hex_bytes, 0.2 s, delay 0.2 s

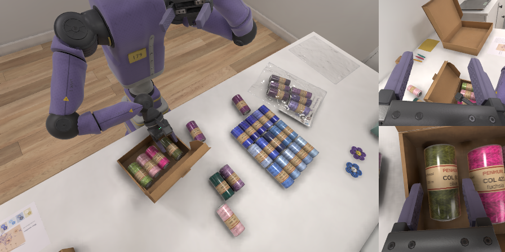R -28 630 279, 46 77 -45, -70 0 -72, 48. L 1 214 353, -31 7 -95, -88 35 32, 68. Camera 678, 7 87 49, 100 -8 0

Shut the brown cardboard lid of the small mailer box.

9F28B87317F97687F6E0C800800800800800800000
